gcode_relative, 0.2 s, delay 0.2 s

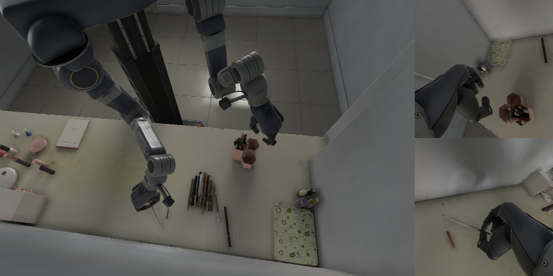R 366 -299 30, 9 -1 -100, -17 -99 -1, 0, tips 18 37 106, 20 53 108, 6 44 66, -10 42 59, -21 41 54. L 465 127 213, 0 0 -100, -100 0 0, 11, tips 17 -29 107, 18 -66 108, 6 -43 74, -10 -40 66, -22 -39 60. Camera 631 -180 841, -39 24 -89, 61 79 -5

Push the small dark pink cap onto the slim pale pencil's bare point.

T1 G91 G1 X-0.3 Y-5.2 Z13.0 A1.5 B0.1 C10.3 S0.3
T1 M100 (thumb) -0.3 3.3 -1.7
T1 M100 (index) -0.2 -0.9 -0.7
T1 M100 (middle) 0.0 1.0 -0.7
T1 M100 (ring) 0.1 0.8 -1.4
T2 G91 G1 X-0.5 Y-4.5 Z-2.2 A0.0 B0.0 C0.0 S10.4
